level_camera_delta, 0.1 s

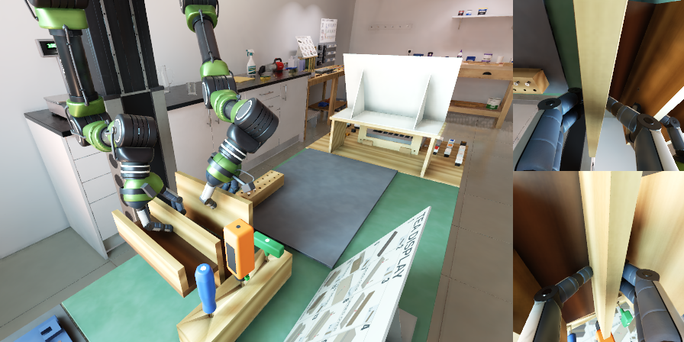R -214 419 537, 43 90 10, 57 -36 74, 12, tips 0 -15 145, 12 14 147, -12 14 147. L -104 383 570, -25 94 23, -67 1 -75, 8, tips 0 12 144, 12 -13 146, -12 -13 146. Base. Camera 534, -1 46 89, 100 1 0

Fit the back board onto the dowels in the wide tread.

R500501500500500500488t500505498i500495498m500495498 L500501500503501500492t500464476i500534480m500536476 B500500500
